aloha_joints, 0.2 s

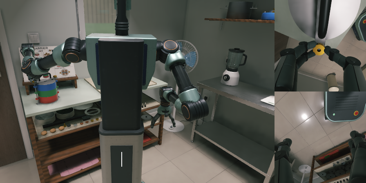R joints -50 17 139 11 -87 -77, 162 -267 794, 0 0 -100, 0 100 0, 126, tips 0 -75 146, 12 74 147, -12 74 147. L joints 33 57 62 47 -106 30, 468 651 993, 0 0 -100, -60 -80 0, 15, tips 0 16 144, 12 -16 146, -12 -17 146. Torso joints 742. Base. Camera -888 -11 1465, 92 -7 -38, -6 -100 3
[0.582, 0.990, 1.091, 0.813, -1.848, 0.516, 0.12, 0.000, 0.016, 0.144, 0.012, -0.016, 0.146, -0.012, -0.017, 0.146, -0.875, 0.298, 2.422, 0.190, -1.527, -1.348, 1.00, 0.000, -0.075, 0.146, 0.012, 0.074, 0.147, -0.012, 0.074, 0.147, 0.742, 0.000, 0.000, 0.000]

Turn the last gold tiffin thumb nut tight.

[0.589, 0.989, 1.087, 0.809, -1.853, 0.313, 0.00, 0.000, -0.015, 0.126, 0.012, 0.009, 0.134, -0.012, 0.010, 0.133, -0.875, 0.302, 2.421, 0.193, -1.526, -1.345, 1.00, 0.000, -0.075, 0.146, 0.012, 0.074, 0.147, -0.012, 0.074, 0.147, 0.742, 0.000, 0.000, 0.000]
